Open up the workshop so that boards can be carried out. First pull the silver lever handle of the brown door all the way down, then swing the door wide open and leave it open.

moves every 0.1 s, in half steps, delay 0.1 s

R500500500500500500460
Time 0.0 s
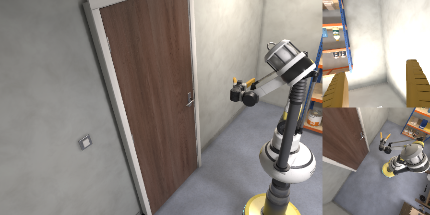C533 R628717652547507588412508546111e670653547

R491508506499498504460
R476522513496496511460
R460538523492492520460
R447550530489490527475
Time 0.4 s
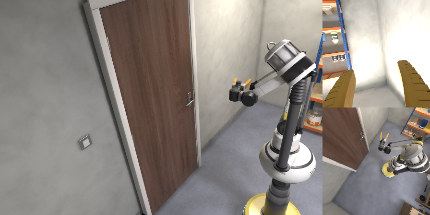C533 R623722655543513589410502543071e667653549

R441554531488488531500
R438556534489486533500
R440556533488486531500
R439556531486486532500
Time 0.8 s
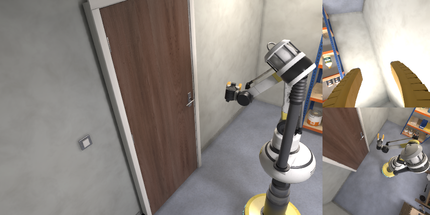C533 R610734662530529591408484536061e659653554

R440554533486486532500
R440554533486486532500
R438554534489486533500
R438554534489486533500
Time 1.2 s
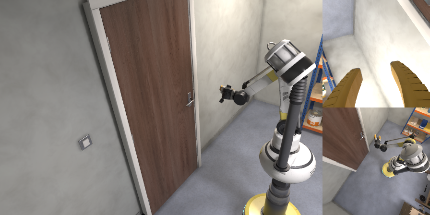C533 R596747670514542590411465530061e652655560

R436554536487484533500
R438554534486486532500
R438552534486486532500
R438552536489486533500
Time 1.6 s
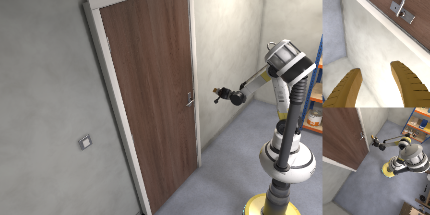C533 R582759678494551586419447525061e645658569

R440550535489486533500
R438550538487484533500
R438550538486484532500
R438550538488486531500
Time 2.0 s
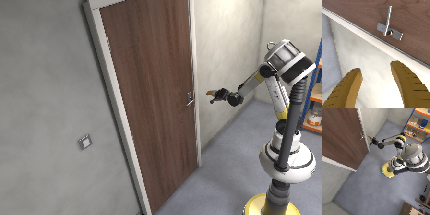C533 R569770686473554580431431523061e638664580

R436550538489486533500
R438546538488486531500
R441544539488486531500
R439546541488486531500
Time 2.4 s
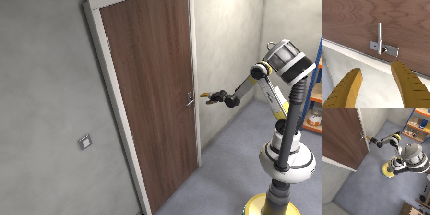C533 R555780694453551572447418524061e631674593

R440544543488486531500
R442540543488486531500
R451532537489488527500
R461524529492490520500
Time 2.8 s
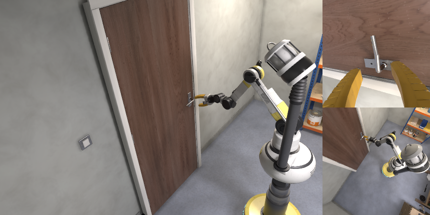C533 R543789703437545563464411527061e626687605

R477514517497494513500
R491506508
hold
R500498498500498500500
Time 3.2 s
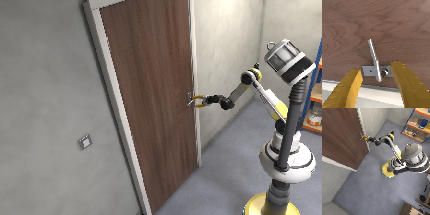C533 R539791706433542561468409528061e625691608

hold
R500500500
hold
R491506504500500502500
R476514511503500503500
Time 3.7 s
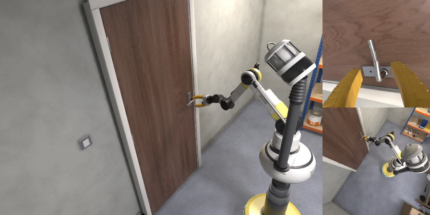C533 R539791706432542560468409528061e625692609

R461522518503500503500
R454528524505500505460
R451528529506500507460
R450526533506500507460
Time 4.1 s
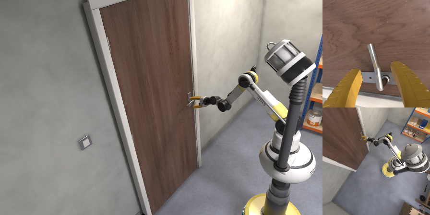C533 R531796710431538561472407525061e619702613

R457520529505500505500
R470514525505500505460
R483508516503500503463
hold
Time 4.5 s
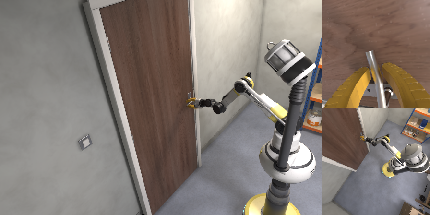C533 R522800716429533563475406522021e616710615

hold
hold
hold
hold
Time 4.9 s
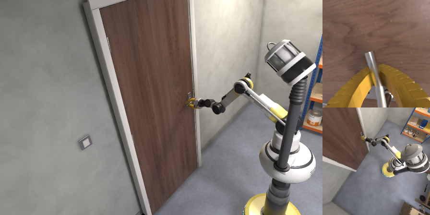C533 R522800716429533563476405522000e616710615

R500500500
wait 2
R500510502507500494500
R501520504516500486500
R499526506521500481500
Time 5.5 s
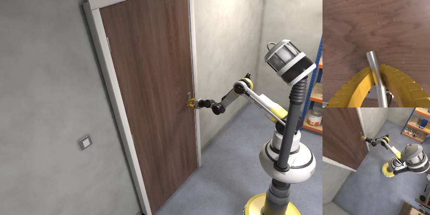C533 R522803717431532564471406516000e615712615

R502530510524502479500
R505532513526502476500
R507532515526500476500
R510532516528500476500
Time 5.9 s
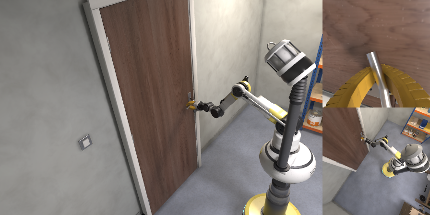C533 R523809720436531571456410499000e612718616

R512530520528500476500
R515528521526500476500
R517526523526502476500
R515522521523502481500
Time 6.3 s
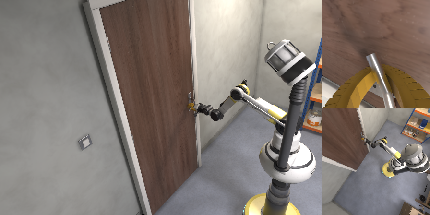C533 R525814724442527576440422482000e611725617

R512518518516500486500
R509514512509500492500
hold
hold
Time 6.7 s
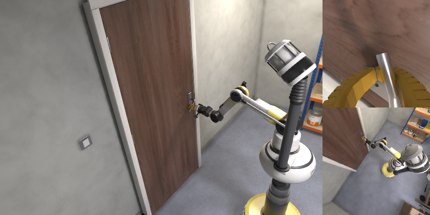C533 R527815725444526579434428477000e610728618

R510498490500504500500
R518488468498508498500
R529478443495512497500
R538472427491516498500
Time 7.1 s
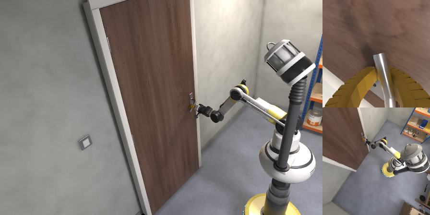C533 R530813719449530581432429483000e609720614

R544478429484520501500
R544488436478524503500
R541494440475524505500
R537494441473522508500
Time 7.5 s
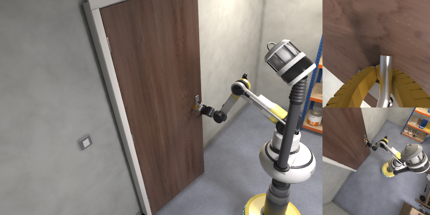C533 R539809704462541583432427505000e609705606

R535492442471520508500
R533492442471520508500
R530492440471520510500
R532490438470518511500
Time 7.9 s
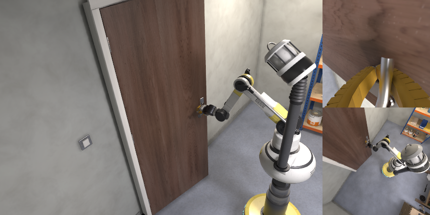C533 R547808691470556577440426530000e612693599

R532488438470518511500
R530488437470516511500
R527490435470516511500
R529490433468516511500
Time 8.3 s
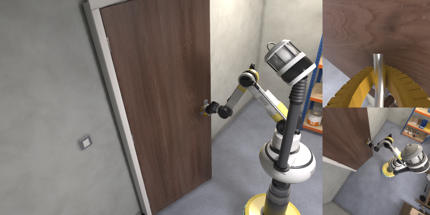C533 R553805678474570567451431553000e618682592

R530490430469516509500
R530490430473514508500
R527494435475512505500
R524498440478512501500
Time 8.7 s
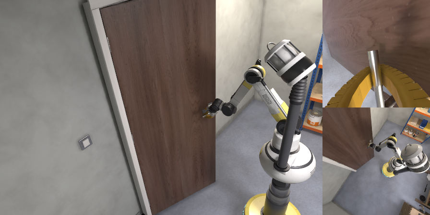C533 R560803663476581553462442572000e624674586

R519498447481510498500
R516500452483508497540
R513502463487506497500
R510502471491504498500
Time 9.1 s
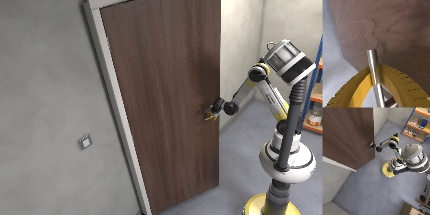C533 R564803652481587545466451580000e627670582

R505500485495502497500
R501500496498502498500
hold
hold
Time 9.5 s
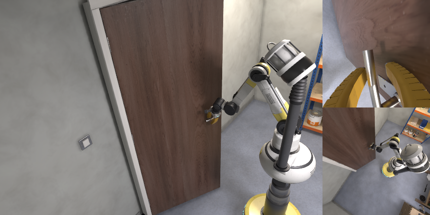C533 R565803650482588543467453582040e627670581

hold
hold
hold
R506478491
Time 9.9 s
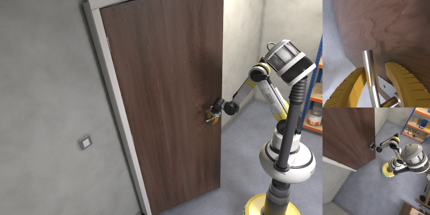C533 R565803650482588543467453582040e627670581

R514452479498498500500
R531434471487496505500
R546426474475494509500
R567432488468492511500
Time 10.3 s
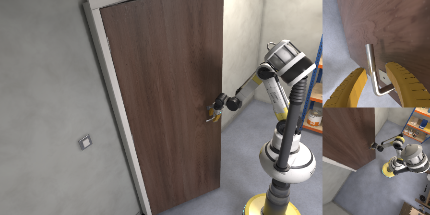C533 R571790645479592534466460585040e641661572

R582442503466490511500
R590460520468490513500
R593474533468492511500
R594484548470492511500
